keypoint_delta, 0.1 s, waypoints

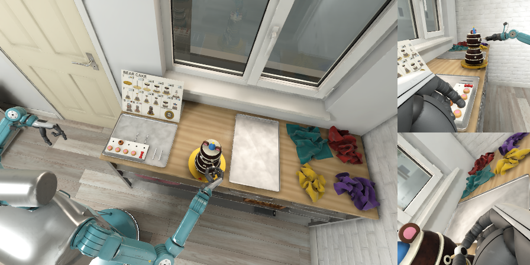R 149 1035 379, -12 13 98, 96 26 9, 5, tips 19 32 107, 18 59 107, 7 45 64. L -696 1043 508, 34 75 -57, -92 14 -36, 44, tips 15 -6 124, 15 -87 126, 6 -44 75. Base. Camera 1263, 6 87 49, 100 -7 0

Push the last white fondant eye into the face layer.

R496502512510503500502500499t500502499i500496498m500499500 L501500500495500499504499502t499501501i500500499m500500500 B500500500
